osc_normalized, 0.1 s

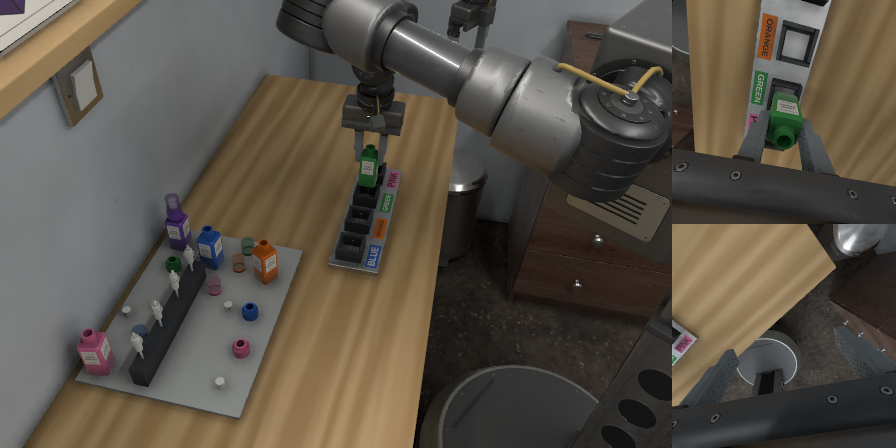R 541 -265 204, 0 0 -100, 0 -100 0, 110. L 505 102 125, 1 0 -100, 87 50 1, 33. Base. Camera -69 847 815, 48 -55 -68, -73 -68 3

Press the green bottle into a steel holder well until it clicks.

[0.000, 0.000, 0.000, 0.000, 0.000, 0.000, -1.00, 0.003, -0.003, -0.049, 0.000, 0.000, 0.000, 0.58, 0.000, 0.000, 0.000]
